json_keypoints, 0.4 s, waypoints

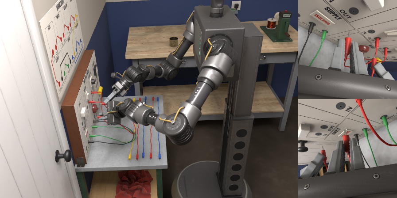R 622 79 233, 72 46 -52, -3 -73 -69, 11. L 634 206 230, 74 -44 -51, 1 -74 67, 11. Base. Camera 357 1449 1128, 2 -84 -54, -100 0 -5
{"right": {"points": [535.8, 23.3, 295.5, 622.8, 89.7, 243.9, 622.0, 67.5, 222.9]}, "left": {"points": [545.1, 259.4, 290.5, 633.9, 194.7, 239.8, 633.5, 217.5, 219.3]}, "base": [0.0, 0.0, 0.000]}

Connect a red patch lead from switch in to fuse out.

{"right": {"points": [587.6, 29.3, 282.7, 672.7, 95.9, 229.7, 672.7, 81.7, 215.5]}, "left": {"points": [591.7, 257.1, 281.5, 676.7, 190.4, 228.3, 676.7, 204.7, 214.3]}, "base": [0.1, 0.0, 0.000]}
